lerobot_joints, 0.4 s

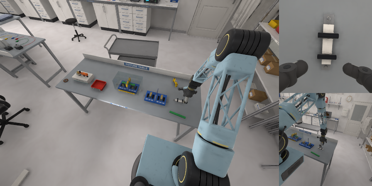R joints 1 49 -2 107 4 22 -7, 702 -30 74, 3 0 -100, 100 2 3, 61, tips 0 -43 168, 30 124 157, 0 41 170, -30 124 157. Torso joints 621. Base. Camera 10 226 963, 56 18 -81, 31 -95 0
{"j1.pos": 1.3, "j2.pos": 49.3, "j3.pos": -1.7, "j4.pos": 106.7, "j5.pos": 3.9, "j6.pos": 22.3, "j7.pos": -7.0, "grip.pos": 40, "thumb_x.pos": 0.0, "thumb_y.pos": -42.9, "thumb_z.pos": 167.7, "index_x.pos": 30.3, "index_y.pos": 124.4, "index_z.pos": 157.0, "middle_x.pos": 0.0, "middle_y.pos": 40.9, "middle_z.pos": 169.9, "ring_x.pos": -30.3, "ring_y.pos": 124.4, "ring_z.pos": 157.0, "t1.pos": 621.1, "forward.pos": 0.0, "left.pos": 0.0, "turn_left.pos": 0.0}

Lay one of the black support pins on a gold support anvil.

{"j1.pos": 1.8, "j2.pos": 51.5, "j3.pos": -1.7, "j4.pos": 105.9, "j5.pos": 3.8, "j6.pos": 20.6, "j7.pos": -7.3, "grip.pos": 40, "thumb_x.pos": 0.0, "thumb_y.pos": -42.7, "thumb_z.pos": 167.8, "index_x.pos": 30.3, "index_y.pos": 124.5, "index_z.pos": 156.9, "middle_x.pos": 0.0, "middle_y.pos": 41.2, "middle_z.pos": 169.9, "ring_x.pos": -30.3, "ring_y.pos": 124.4, "ring_z.pos": 156.9, "t1.pos": 621.2, "forward.pos": 0.0, "left.pos": 0.0, "turn_left.pos": 0.0}
